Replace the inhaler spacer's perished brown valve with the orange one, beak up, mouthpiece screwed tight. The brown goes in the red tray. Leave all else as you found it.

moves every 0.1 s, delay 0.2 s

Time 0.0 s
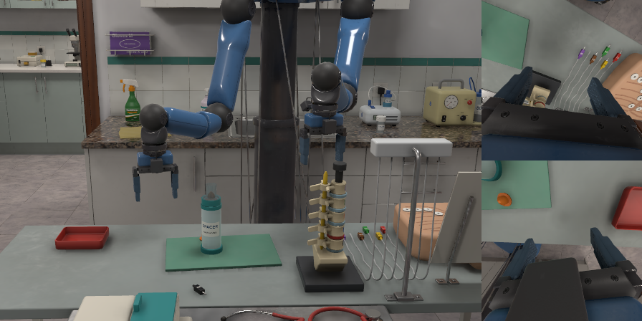C516 R440628598500600500404500472094e481583666 L556599593500600500596500528094e581566665

hold
B501498495
B504492482
B508483465
B511476451
B513470441
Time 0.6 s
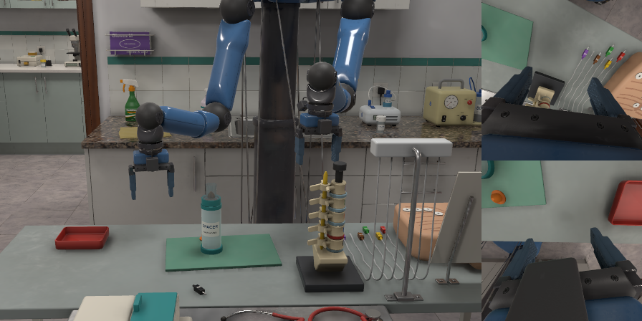C516 R435628601499600500403499476094e479583666 L550599592499600499597501524094e578566663

B514468435
L497500500 B513468435
B512472441
B510478452
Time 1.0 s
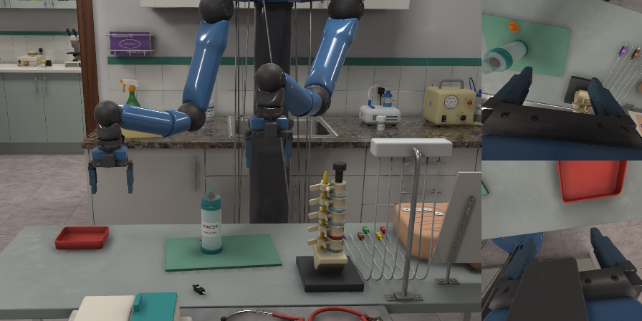C516 R401629613500600500400500494094e459583670 L513599583500600500600500506094e557566650

B507485466
B503493484
hold
hold
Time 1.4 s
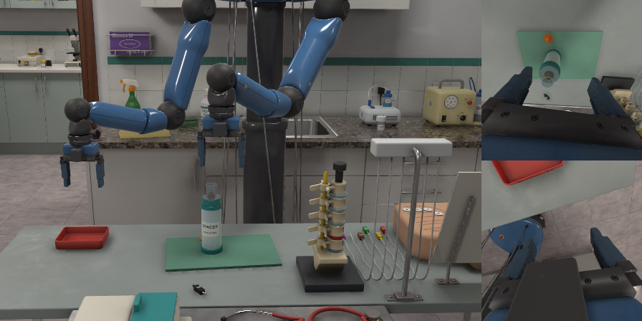C516 R380629627500600500400500507094e443583676 L486599583500600500600500493094e536566642

hold
hold
hold
R507502495497497498500 L496500499496507503500 B500500500
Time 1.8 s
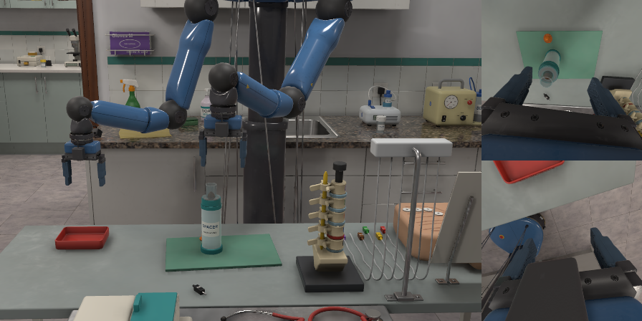C516 R381628627500600500400500507094e442583676 L488599583499600500600500493094e536566642

R519501490493494495500 L496501497492515506500
R533500485489492493500 L499502497494523503500
R543500480486489491500 L501501498498530499497
R550502475483486488500 L500502498500536497500
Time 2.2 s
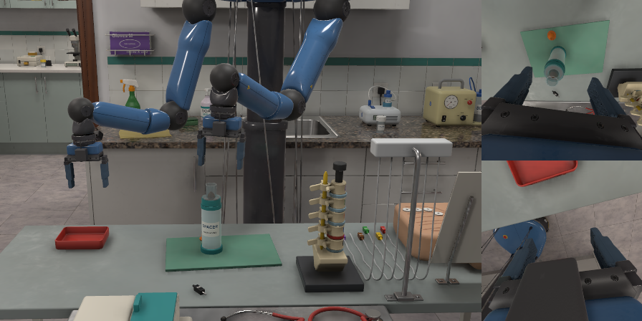C516 R386629624505600493400505501094e444584677 L486600582494600493597504478094e538568644

R555502472481485487500 L498502497501539496495
R557502471480485487500 L496503496501541495500
R557501471479485487500 L496503496501542496495
R557500471477485488500 L497502497502542497500
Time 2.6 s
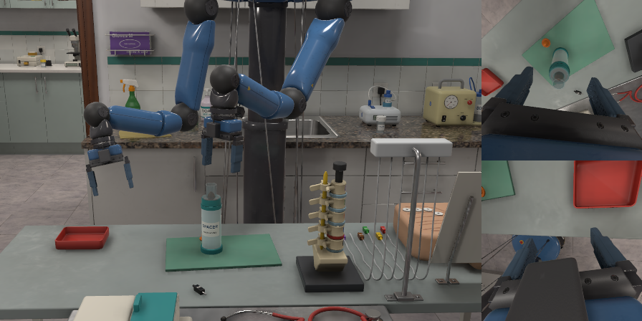C516 R409629613525592471404519477094e452586682 L486600581496600496571500430089e537567642

R558499472476486489500 L498501498502542498500
R558499472476488491500 L499502498501542499500
R558499472475489491500 L498502496500542499497
R557499473474489491500 L497503496500542500500
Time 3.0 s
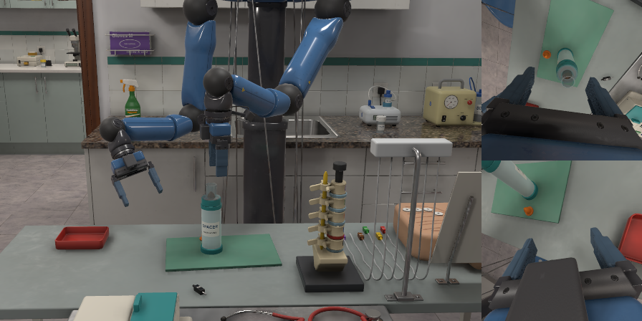C516 R434630600548573451416522450094e459588688 L485602579499600500515500401087e534564639

R553498474474490492500 L496503497500542500500
R547498478477492493500 L497502496499541500500
R539499482481494494500 L497501496499541500497
R529499487486495496500 L497502497500542500500
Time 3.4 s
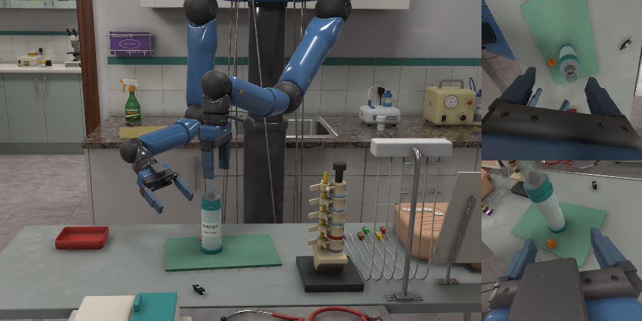C516 R458629589564545438428509432094e463588691 L484603578500600500453500412084e533562638

R519499491491497497500 L497503497500542500500
R509499496 L497503497500542500500
L497502496500542500497
R500500500499500500500 L497502496500541500500
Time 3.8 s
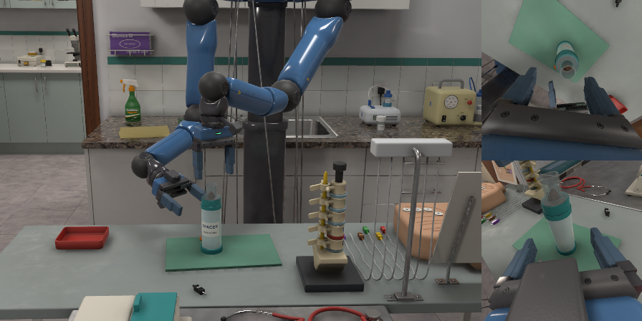C516 R469629584570530435432501427094e463588690 L482604576500600500410500456081e532560637

L498502497500540500500
L498502498500536500500
L498502498500531500500
L498501498500523500500
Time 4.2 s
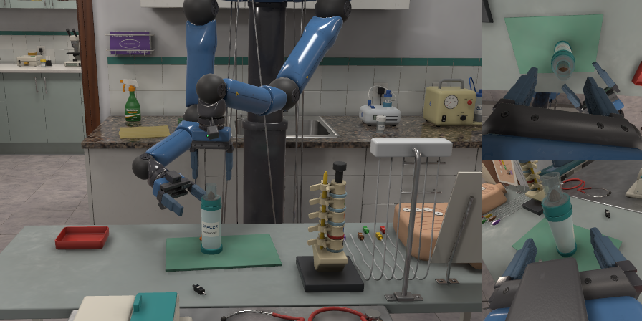C516 R470629584570529435432500427094e463588690 L481605574500600500401500516078e531559636

L499500498500515501500
L500499499500507501500
L500500500500502500500
hold
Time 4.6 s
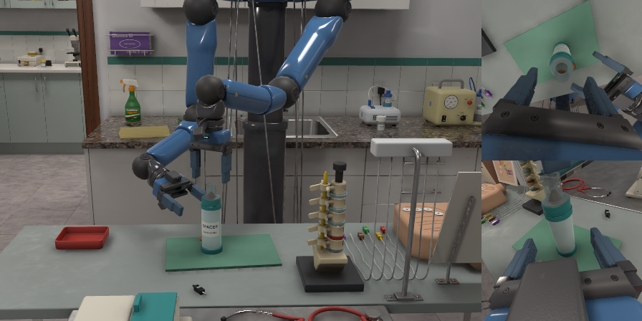C516 R470629584570529435432500427094e463588690 L480606574500600500411500545078e531558635

hold
R506501496 L500509501500502500497
R512503491500499501493 L499519501500504500492
R516505486 L500526501500503500500
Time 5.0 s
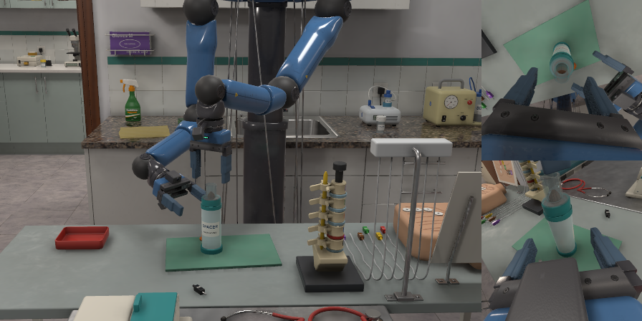C516 R470629583570529435432500427094e463588690 L480606573500600500411500546078e531557635

R517507483501500500486 L500527500500501500488
R518507483 L500525500
R518507484500500500494 L500519500
R514506487 L500510500
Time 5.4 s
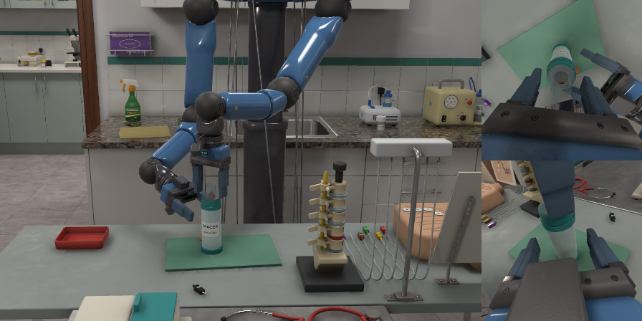C516 R477631577571530436433500426080e463588686 L480617574500600500413500549066e531558635

R510504492
R505501496
hold
R500500501
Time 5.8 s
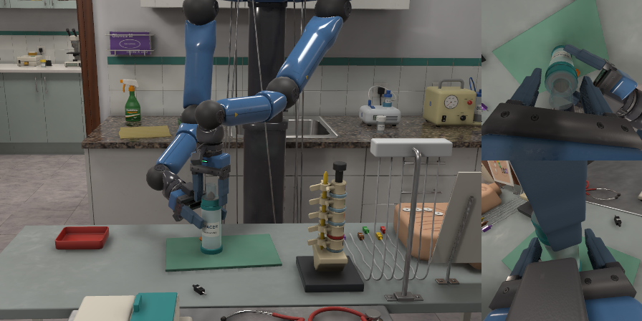C516 R483634572571530436433500426076e462587681 L480621574500600500413500549066e531558635

R500500501500500500460 L500499501500500500460
R500500500500500500460 L500500500500500500460
R500500500500500500460 L500500500500500500460
R500500500500500500460 L500499500500500500460
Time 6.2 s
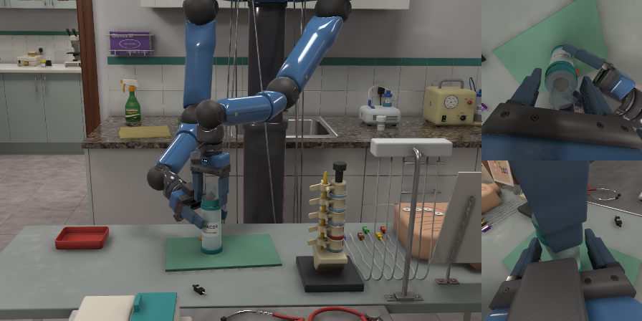C516 R483634572571530436433500426075e462587681 L480621574500600500413500549064e531558635

R500500501500500500460 L500499500500500500490
R500500501500500500490 L500499500500500500490
R500500501500500500490 L500499500500500500490
R500500501500500500490
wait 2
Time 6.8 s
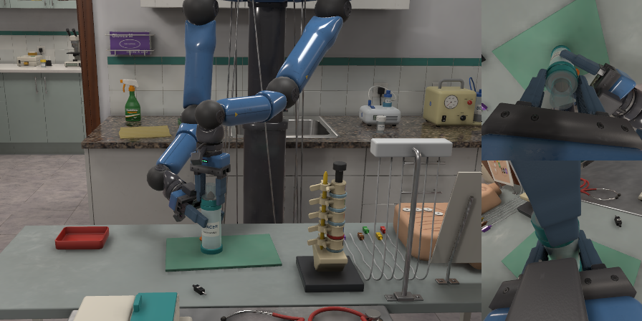C516 R483634572571530436433500426051e462587681 L480621574500600500413500549051e531558635

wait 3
R500500500500502500500 L500499500500478500500
R500499500500504500500 L500499500499456500500
R500500500500505500500 L500499500499448500500
R500500500500504500500 L500499500500448500500
R500500501500504500500 L500499501500447500500
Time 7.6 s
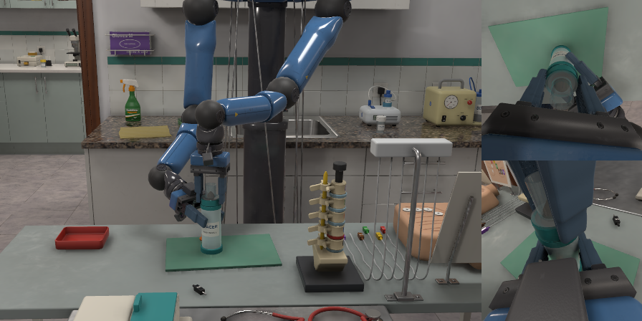C516 R483634572568529433430500428051e463587682 L480621574500600500400500510051e531558635

R500500501500504500500 L500499501500447500500
R500500500500504500500 L499499500500447500500
R500500500500504500500 L499499500500448500500
R501500501500504500500 L500499500500448500500
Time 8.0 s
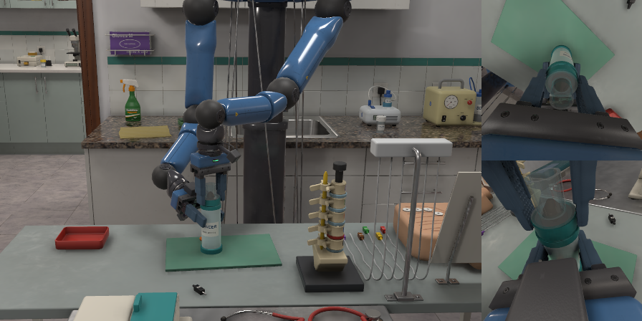C516 R482634572564529429426500433051e464588685 L480621574500600500424500436051e531559636

R501500501500504501500 L500499501500448500500
R501500501500504501500 L500499500500447500500
R501500501500503501500 L499499500500447500500
R501500501500503500500 L499499500500448500500
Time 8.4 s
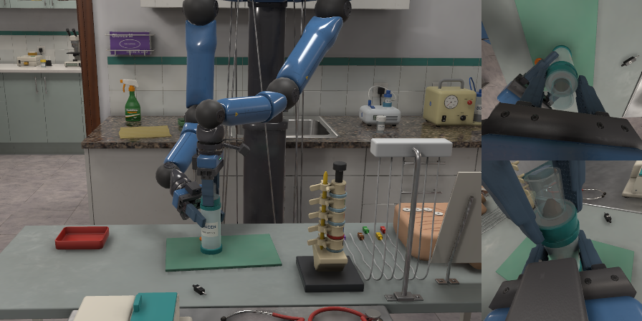C516 R482634571559530425422500438051e464588688 L480621574500600499492499400051e531559636

R500500501499504500500 L499499500500448500500
R500500501499504501500 L499499500500447500500
R500500502500504501500 L499499500500447501500
R500500502500504500500 L499499500500448501500
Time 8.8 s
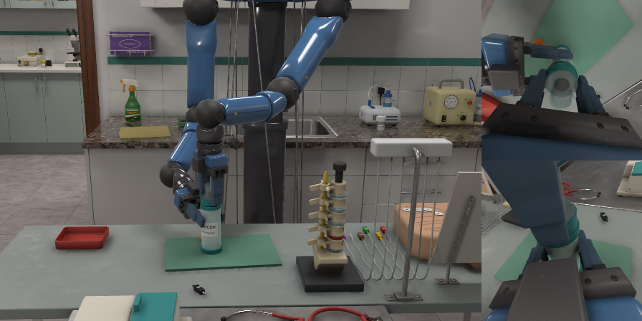C516 R482634571555530422418501443051e465588690 L480621574501600499566499424051e531558636

R501499501499503500500 L500499499500448500500
R501499501499503500500 L500499499500447500500
R500499501500504500500 L500499499500447501500
R500499501500504500500 L500499499499448501500
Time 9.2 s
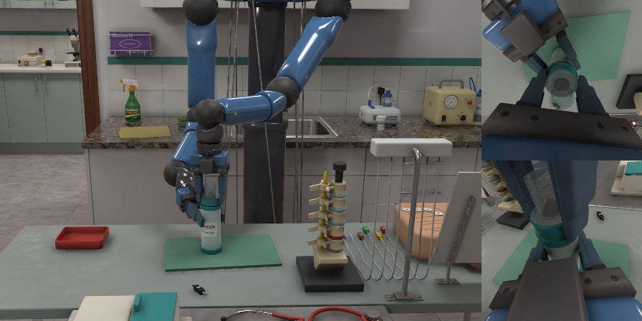C516 R482634571550530419415500447051e466588692 L480621574501600500600499494051e531558636

R500499501499504500500 L500499499499448500500
R500499501499504500500 L500499499499447500500
R500499501500504500500 L500499499499447500500
R500499501500504500500 L500499499500448500500
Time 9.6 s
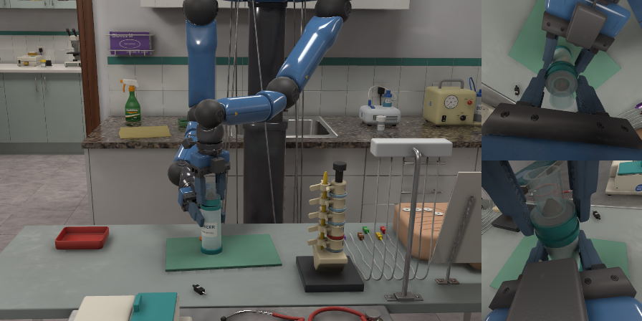C516 R482634571545530416412500453051e466588694 L480621574500600500575500567051e531558635

R499499501499504500500 L500499499499448500500
R499499501499504500500 L500499500499447500500
R500499501500504500500 L501499500500447500500
R500499501500504500500 L501499500500448500500
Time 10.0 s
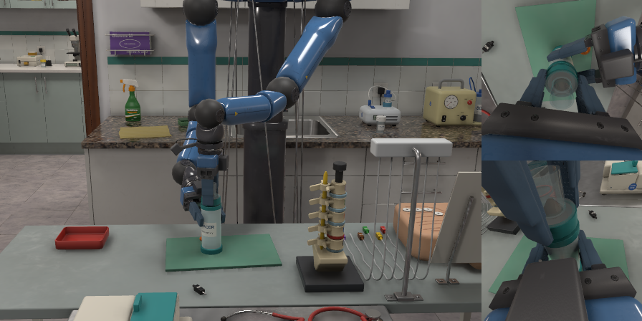C516 R482634571540530413409500458051e466588696 L480621574500600500505500600051e531558635

R499499500499503500500 L500499500500452499514
R499500500499502500500 L500499500500469499500
hold
hold
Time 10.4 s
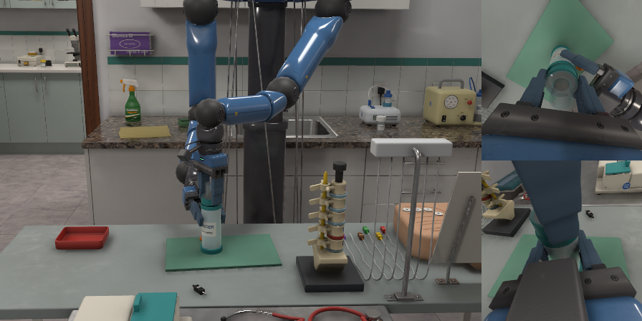C516 R482634571535530411407500463051e466588698 L480621574500600500437500578051e531558635

L500500500500504500500
R501500500500498500500 L500500500500522500500
R501500500500497500500 L500500500500542500500
R500499500500496500500 L500500500500551500500
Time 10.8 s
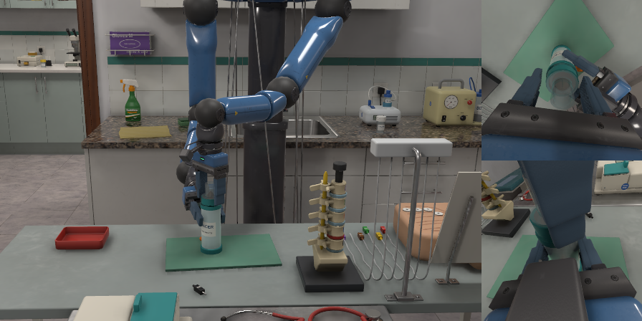C516 R481634571535529411407500463051e466588698 L480620574500600500439500579065e531558635

R500499500500496500500 L500500500500552500500
R500499500500496500500 L500500500500552500500
R501499500500496500500 L500500501500552500500
R500499500500496500500 L500500501501553500500
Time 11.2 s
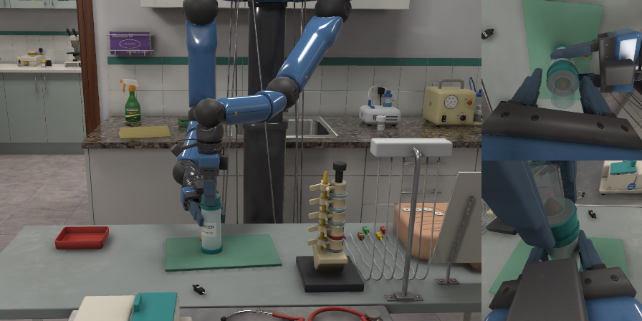C516 R482634571540530414409500458051e466588697 L480620574500600500510500600065e531558635

R500499500499496500500 L500500500501553500500
R501500500500496500500 L500499500500552501500
R501500500500496500500 L500499500500552501500
R500499501500496500500 L501500500500553500500
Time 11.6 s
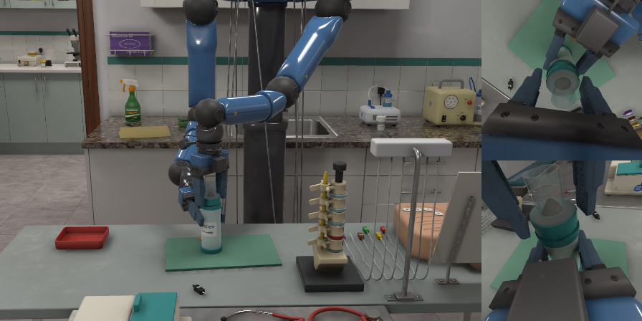C516 R482634571546529416412500452051e466588695 L480621574500600500578500563065e531558635

R500499501500496500500 L501500500500552500500
R501500500500496500500 L500500500500552500500
R501500500500496500500 L500500500500553500500
R500499500500496500500 L500499501500553500500
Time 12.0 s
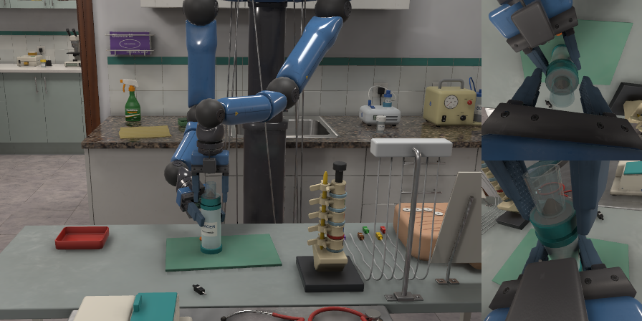C516 R482634572551530419415500447051e466588693 L480621574500600500599500489065e531558636

R500499500499496500500 L500499501500552500500
R501499500499496500500 L500500500500552500500
R501500501500496500500 L500500500500552500500
R500500501500496500500 L500499500500553500500
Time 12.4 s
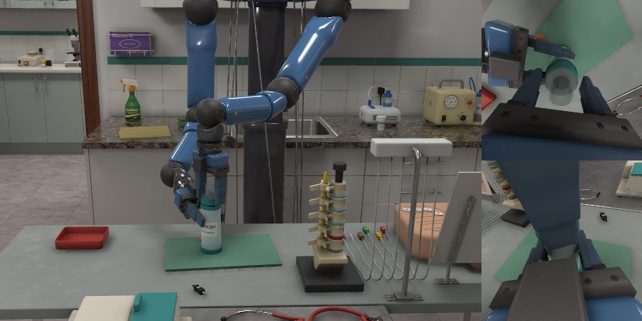C516 R482634571556529422419500442051e465588691 L480620574500600500562500421065e531558636

R500499500500496500500 L500499500500553500500
R500500500500496500500 L500500500500552500500
R501500501500496500500 L500500501500552500500
R500499501500496500500 L500500501500552500500
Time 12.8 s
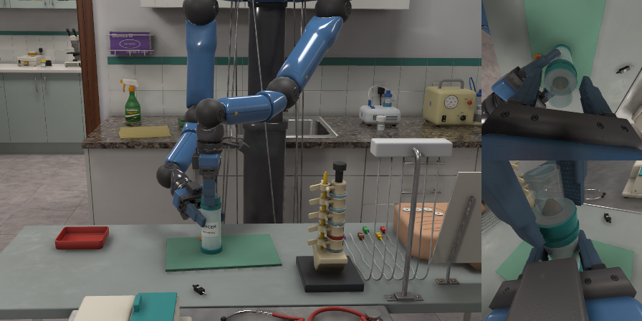C516 R482634572560530426422500437051e465588688 L480620574500600500487500401065e531558635

R500499500500496500500 L500500500500552500500
R501500500500496500500 L500500500500553500500
R501500501500496500500 L500499500500553500500
R500499501500496500500 L500499500500552500500
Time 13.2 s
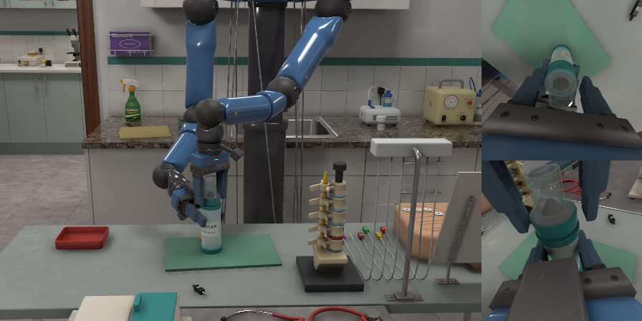C516 R482634572565530430426500432051e464588686 L480621574500600500420500440065e531558635

R500499500500496500500 L500499500500552500500
R500500500500497500500 L500500501500553500500
R501500501500497500500 L500500501500549500500
L501500500500530500500
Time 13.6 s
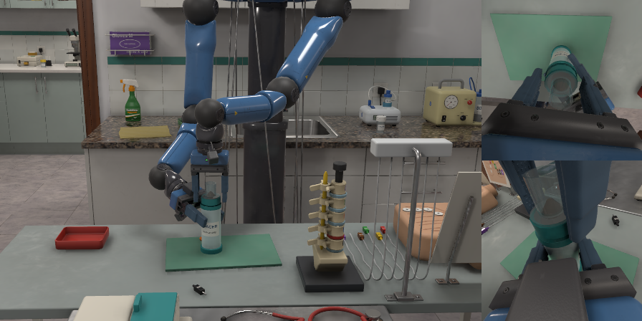C516 R483634572569530434431500428051e463587683 L480620574500600500401500514065e531558635

R500499500500499500500 L501500500500511500500
hold
L500499500500500500460
L500499500500499500460
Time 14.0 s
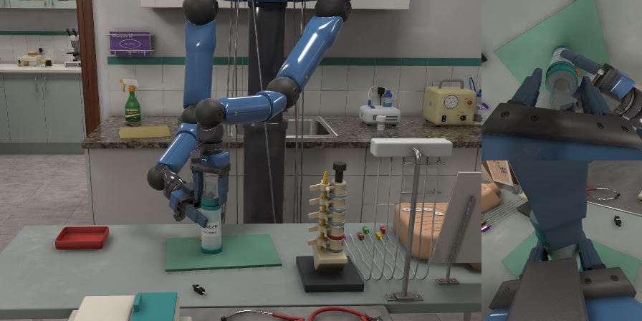C516 R483634572570530435432500426051e462587682 L480621574500600500413500550065e531558636

L500499501500499500460
L500500501
L500500500500500500460
L500500500500500500490
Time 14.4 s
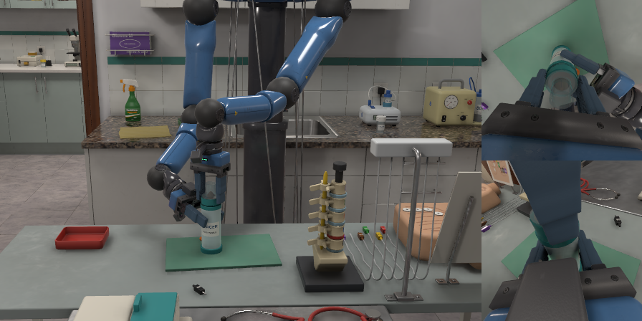C516 R483634572570530435432500426051e462587681 L480620574500600500413500549051e531558636

L500500500500500500490
L500500500500500500490
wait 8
R501499501
hold
hold
R500499501499501500500 L500500500500478501500
R500499500499503500500 L500500500500456501500
R500499500500504500500 L500499500500448500500
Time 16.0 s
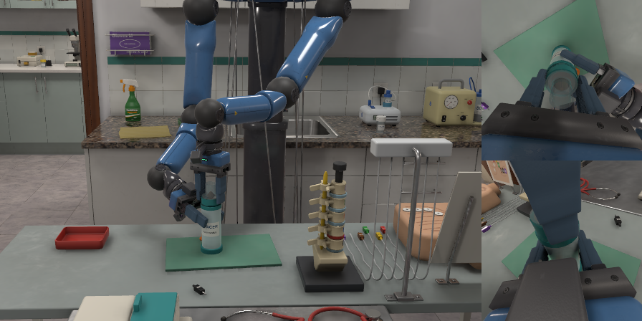C516 R483634572570530435432500426051e462587682 L480620574501600500413500549051e531558635

R500499501500504500500 L499499500500447500500
R500499501500504500500 L499500500499448500500
R500499500499504500500 L499500500499448500500
R501499500499504500500 L500500500499448500500
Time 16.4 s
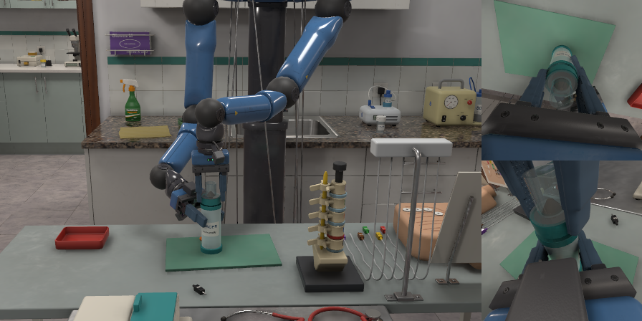C516 R482634572567530432428500430051e463588684 L480620574500600501402500480051e531558635

R501499501500504500500 L500500500499447500500
R501499501500504500500 L499499500499447501500
R500499500500503500500 L499499500499447501500
R501499501500503500500 L499500500499448500500
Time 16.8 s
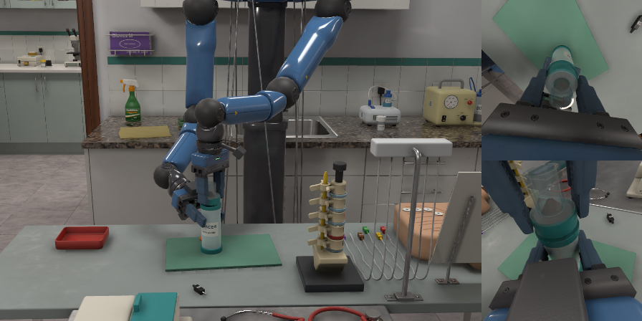C516 R482634572562530428424501435051e464588687 L480620574501600500446501416051e531558635

R501499501500504500500 L499500499499448500500
R501499501500504501500 L499500499499448500500
R500499501499504501500 L499500499499447501500
R501499501499503501500 L499500499499447500500
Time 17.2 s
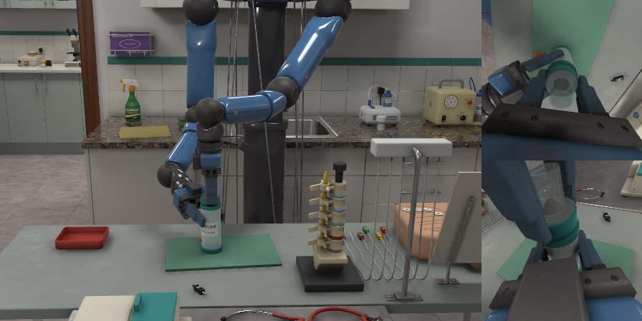C516 R482634571558530424420501440051e465588689 L480620574501600501521500402051e531558635

R501499501499503500500 L500499499499448500500
R501499501499504500500 L500499499499448500500
R500500501499504501500 L499500499499447500500
R500499502499503501500 L499499499499447500500
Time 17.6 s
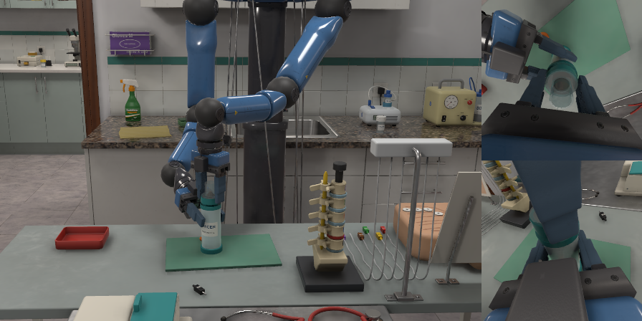C516 R482634571553530421417501444051e465588691 L480620574500600501585500447051e531558635

R500499502499503501500 L500499499499448500500
R500499501499504501500 L500499499499448500500
R500499501499504500500 L500499499499447500500
R500499502499504500500 L500499499500447500500
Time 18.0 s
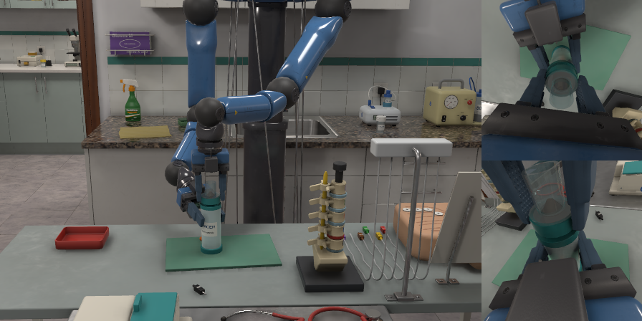C516 R482634571549530418414501449051e466588693 L480620574500600500597500523051e531558636

R500499502500504501500 L500499499500448500500
R500499501499504500500 L501499499500448500500
R500499501499504500500 L500499499499447499500
R499500501499504501500 L500499500500447499500
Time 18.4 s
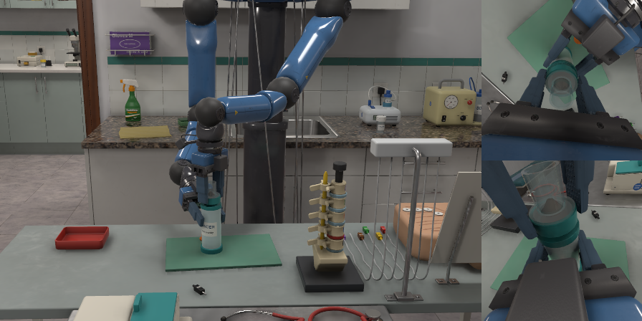C516 R482634571543530415411501455051e466588696 L480620574500600501552500585051e531558635

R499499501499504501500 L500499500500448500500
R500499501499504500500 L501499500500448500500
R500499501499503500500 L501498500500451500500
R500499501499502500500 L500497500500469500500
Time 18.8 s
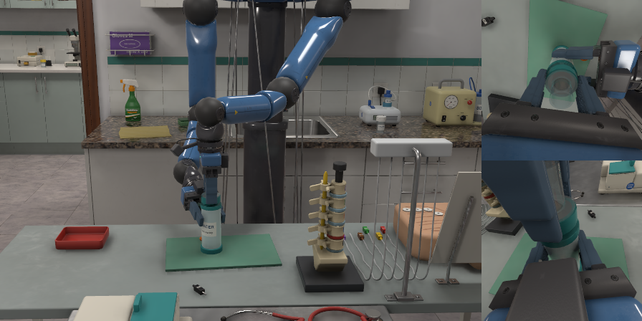C516 R482634571538530413408500460051e466588697 L480620574500600500475500597051e531558636

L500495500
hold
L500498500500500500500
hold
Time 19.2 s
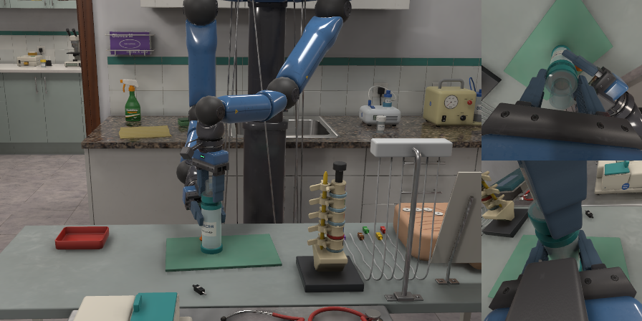C516 R482634571535529411407500463051e466588698 L480618574500600500434500575051e531558636

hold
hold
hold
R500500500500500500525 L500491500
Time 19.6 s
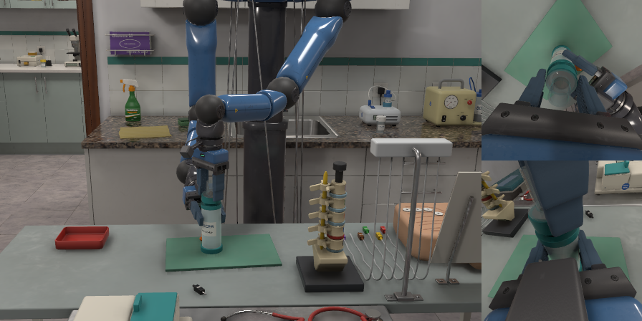C516 R482634571535529411407500463051e466588698 L480618574500600500434500575052e531558635

L500482500
L502477501
L505476501
L512479502
